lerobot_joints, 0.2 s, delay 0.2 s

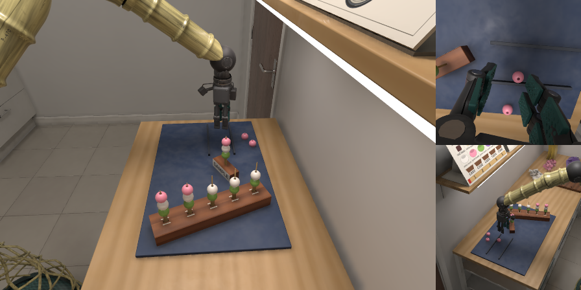R joints 137 14 -42 89 23 -53 27, 667 -694 143, -2 0 -100, 99 14 -2, 47. Torso joints 610. Base. Camera -141 -918 647, 77 23 -59, 29 -96 0
{"j1.pos": 136.7, "j2.pos": 14.0, "j3.pos": -41.7, "j4.pos": 88.6, "j5.pos": 23.0, "j6.pos": -52.6, "j7.pos": 27.1, "grip.pos": 42, "t1.pos": 610.5, "forward.pos": 0.0, "left.pos": 0.0, "turn_left.pos": 0.0}

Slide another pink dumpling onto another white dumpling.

{"j1.pos": 133.0, "j2.pos": 17.3, "j3.pos": -37.0, "j4.pos": 86.1, "j5.pos": 21.4, "j6.pos": -48.4, "j7.pos": 20.7, "grip.pos": 42, "t1.pos": 610.5, "forward.pos": 0.0, "left.pos": 0.0, "turn_left.pos": 0.0}
